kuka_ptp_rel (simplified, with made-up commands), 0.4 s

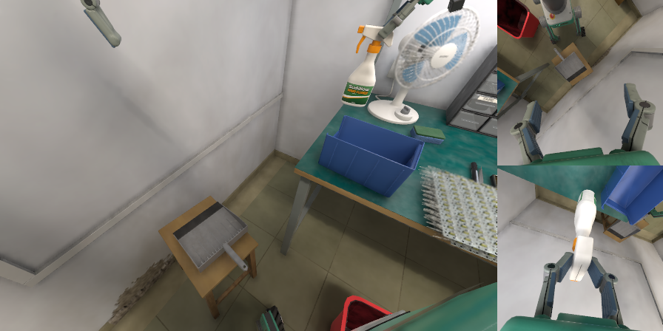R joints 130 53 55 45 -48 -87 -54, 606 -594 1110, 36 34 -87, -69 72 0, 25. L joints 156 8 41 84 -21 -82 40, 463 105 1156, 0 0 -100, 0 100 0, 116. Torso joints 218. Base. Camera 122 -30 1225, 67 -24 -70, -33 -94 0

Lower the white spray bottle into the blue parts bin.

R: PTP_REL {A1 8.49, A2 11.88, A3 2.43, A4 19.59, A5 -3.41, A6 -7.06, A7 -3.54}
R: GRIP(0.0)
L: PTP_REL {A1 -0.18, A2 0.07, A3 -0.09, A4 0.03, A5 -0.07, A6 0.14, A7 -0.09}
SET_torso({t1 1.0})
